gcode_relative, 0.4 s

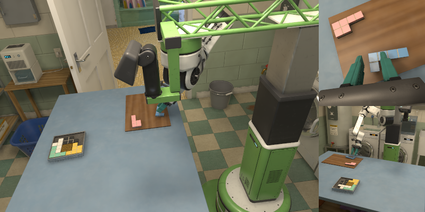R 418 -321 905, 60 -11 -80, -19 -98 0, 38. Base. Camera 452 750 1693, -2 -81 -59, -99 8 -7

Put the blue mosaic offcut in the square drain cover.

G91 G1 X0.8 Y0.0 Z-1.1
